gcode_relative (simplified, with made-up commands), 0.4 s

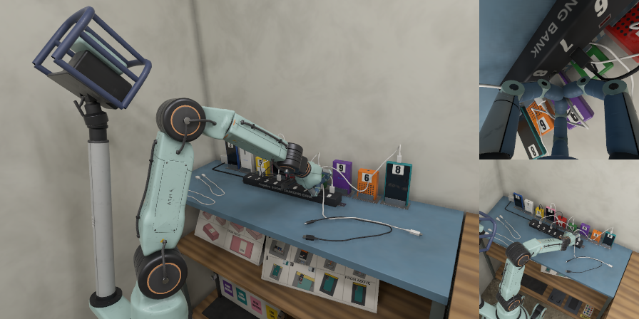R 564 -153 59, 74 -3 -67, 66 21 72, 2, tips 0 -2 128, 9 8 129, -10 9 131. Base. Camera -294 -567 527, 69 64 -34, 65 -75 -11

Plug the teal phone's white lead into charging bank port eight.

G91 G1 X0.2 Y-0.3 Z2.2 A0.0 B0.0 C0.0 S0.0
